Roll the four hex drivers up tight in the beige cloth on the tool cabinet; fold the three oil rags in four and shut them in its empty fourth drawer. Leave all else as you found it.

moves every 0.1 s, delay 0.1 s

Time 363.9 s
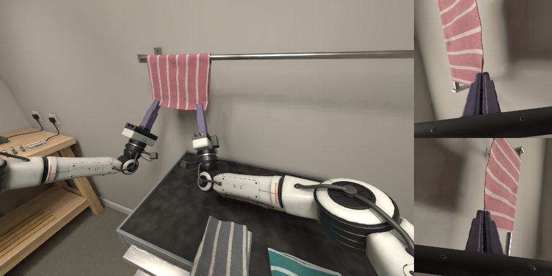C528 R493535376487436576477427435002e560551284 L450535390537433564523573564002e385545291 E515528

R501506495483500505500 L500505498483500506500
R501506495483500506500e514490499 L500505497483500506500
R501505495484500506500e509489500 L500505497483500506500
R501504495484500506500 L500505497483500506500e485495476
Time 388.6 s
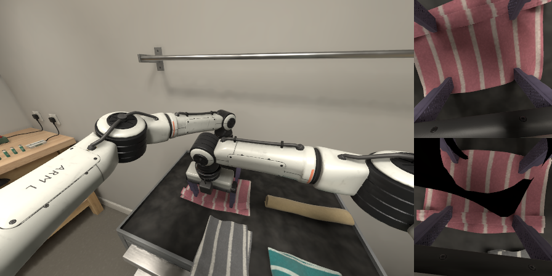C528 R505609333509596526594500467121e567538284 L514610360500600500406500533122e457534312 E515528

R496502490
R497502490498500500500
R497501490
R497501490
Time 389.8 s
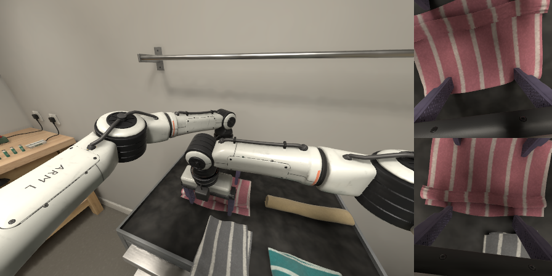C528 R503606326508597522594500467121e567537283 L514609360500600500406500534122e457533312 E515528

R500493500 L500495500
R500496501 L500497500
R501498501
hold
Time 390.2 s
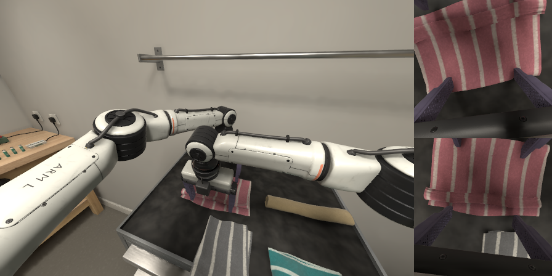C528 R503603327508597521594499467121e567536283 L514606360500600500406500534122e457532312 E515528

hold
hold
R502499501500498500500 L499499501500497499497
R505498502500494500493 L498497503499494499493
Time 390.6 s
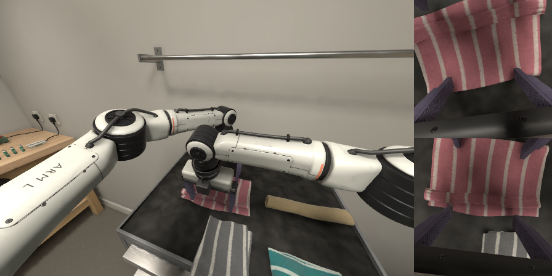C528 R504603327508597521595499468121e568536283 L514606360500600500405500532122e457532312 E515528

R510496505500489500500 L495494505499489499500
R515494507499485499500 L494493507499485500500e501496499
R516494508499483499500 L494493508498483499493e503496499
R516495508500483499493 L494493508498483499500
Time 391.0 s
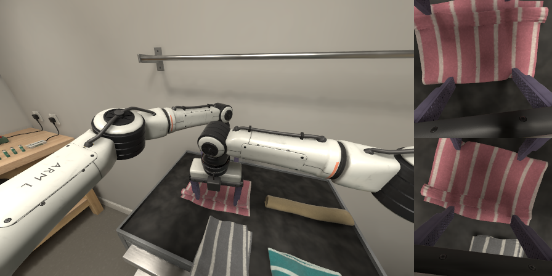C528 R509601330504598521599498489114e574535282 L512604363502600498401502512108e457531312 E515528

R516496509500483499500 L493494507499483499493
R515496510499483499493 L494495506499483499500
R514497510499483499500e512498496 L494496506498483499493
R513498510500482499493 L494497505498483499500
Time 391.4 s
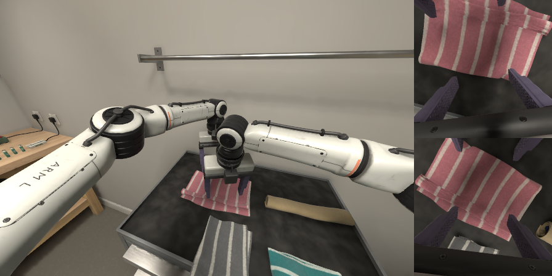C528 R516599334499598521599497515100e581535280 L509601366504600496401504485094e457531312 E515528

R513499511500482499500 L494498504498483499493
R512500511499483499493 L494498503498483500500
R512500513499483500500 L494499502498483500493
R512501514499483500493 L494500502499483500500
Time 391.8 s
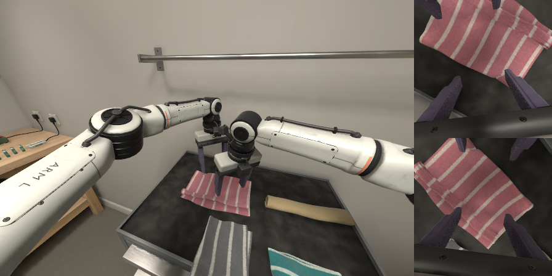C528 R522599339495598519591497541086e584537279 L506600367506600494409504460080e455532312 E515528

R512502516499483500500 L494501502498483500493
R511502517499482501493 L494502501498483499500e494498502
R512503519499482501500 L494503501498483499493e491497501
R512504519499483500493 L494502501498483500500e493499501
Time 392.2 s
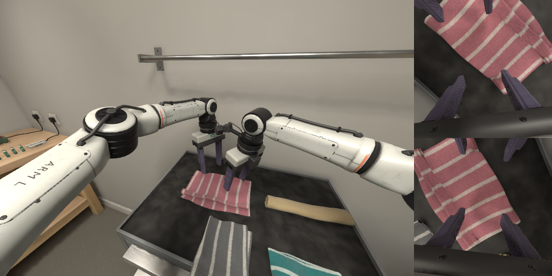C528 R527600347489598515577499564072e583539280 L504601368509599494422503437066e451531313 E515528

R511505519499483500500 L494503501498483500493e495500502
R511506519500483501493 L495504501498483500500
R509506516500482501500 L496504501498483500493
R508506514499482500493 L496504501498483500500
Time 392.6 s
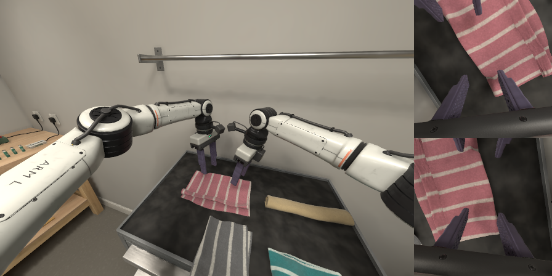C528 R531602354485598511560501580058e579541281 L502602368510599493439501421052e450531313 E515528

R506506511499483500500 L496505501498483499493
R504506507500485500493 L497506500498484499500
R504507505500490500500 L499507500498489500495
R504509504500494500496 L499507500499494501500
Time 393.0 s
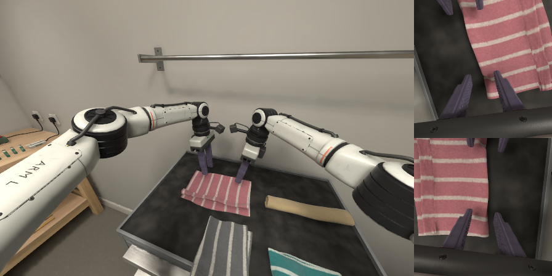C528 R534605358482598505538503592044e569543283 L500605368513599493462498408040e446532314 E515528

R502511503500496500500 L499510500499496501500
R501511502499497500500 L498511500499497500500
R500508501499498500500 L500509500499498500500
R500505500500499500500 L500505500500498500500
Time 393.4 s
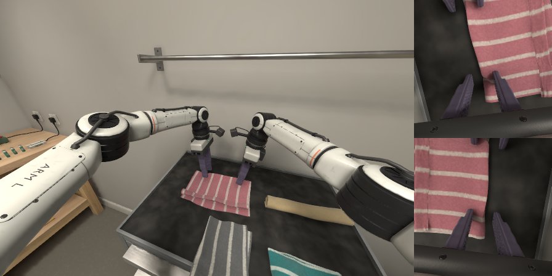C528 R534610359481598502534504594040e564545284 L500610368512599492466497406040e447535314 E515528

L501502500500499500500
L500501500
R500501501500500500500
R500501501500500500495 L500501500500500500494
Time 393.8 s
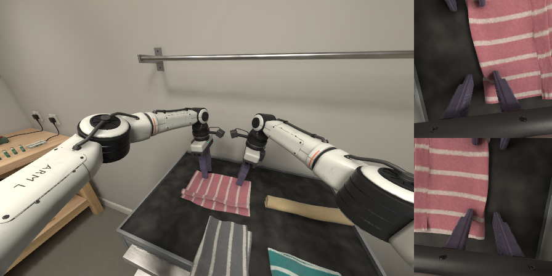C528 R534610359481598503533504594040e565545284 L500610368512599492467497406040e447535314 E515528

hold
hold
hold
R500501500500500500494 L500501501500500500495
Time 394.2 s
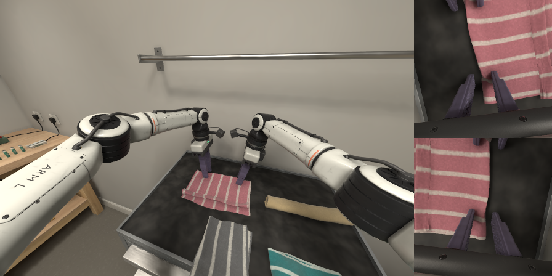C528 R534610359481598503533504594035e564545284 L500610368512599492467497406034e447535314 E515528

R500501499 L500501500
R500502498500500500494 L499501498500500500494
R499502497 L499501497
R499502497500500500493 L499501497500500500494
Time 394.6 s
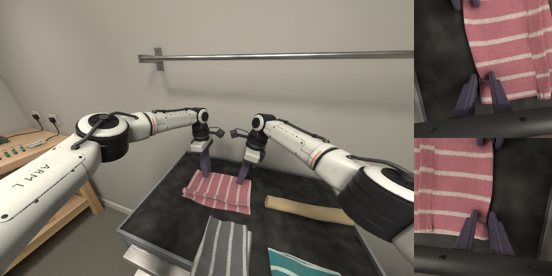C528 R534610358481598503533504594023e567545284 L500610368512599492467497406023e446535314 E515528

R499502497 L499501497e497496500
R499502498500500500494 L499501498500500500493e496496499
R499502497 L499501497e496498500
R499502497500500500497 L499501497500500500497e495498500
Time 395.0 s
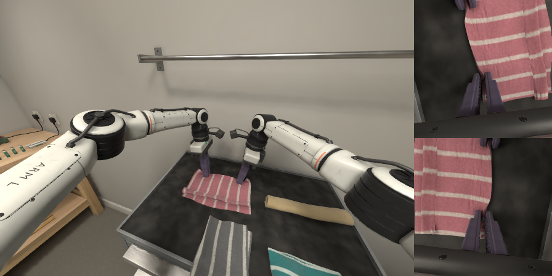C528 R534609357481598503533503594010e569546283 L499610366512599492467497406011e444533314 E515528

R499502497 L499501497e495499500
R499502497499500500497 L498501498500500500497e496499500
R499502497 L499501498e498498500
R499502497 L498502498
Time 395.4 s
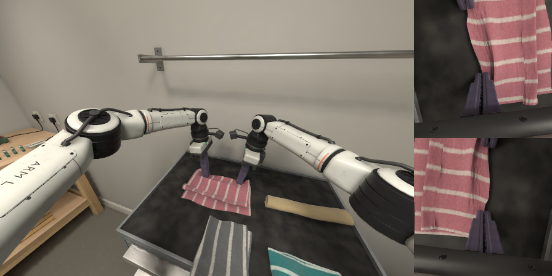C528 R533610356481598503533504594002e571546283 L499610365512599492467497406002e442532314 E515528

hold
R500502499
R500502500500500500504 L499502500500500500504
hold
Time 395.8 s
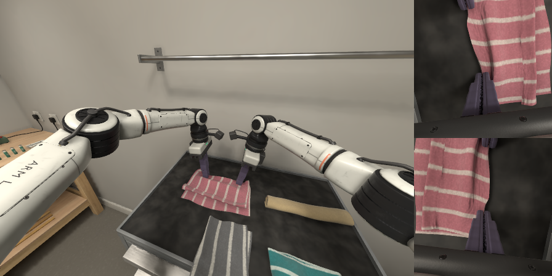C528 R533610355481598503533504594002e572546283 L499610365513599493467497406002e441532314 E515528

hold
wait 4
R500499499501500500500 L500499500501500500500
R500495499503500499500 L500495500502500499500
R501488499505500498500e517491497 L500488500505500498500
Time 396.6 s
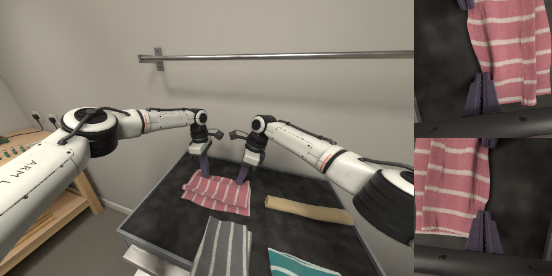C528 R533609355481598503533503594002e573546283 L499609364513599493467498406002e441531314 E515528

R501482498507500498500e520486496 L500481500507500497500
R501479499508500498500 L501478500508500497500
R501479500507500497500 L502479500508500497500
R502479501507500497500 L502479502507500497500
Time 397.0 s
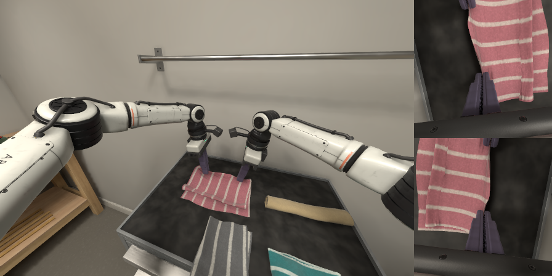C528 R533603354485598513533493594002e581542281 L499603364516599503467508406002e433526312 E515528

R501479501507500497500 L501479502507500497500
R502478502507500497500 L502478502507500497500e489485493
R502479502507500497500 L502478502507500498500
R503479502507500497500 L503479503507500498500
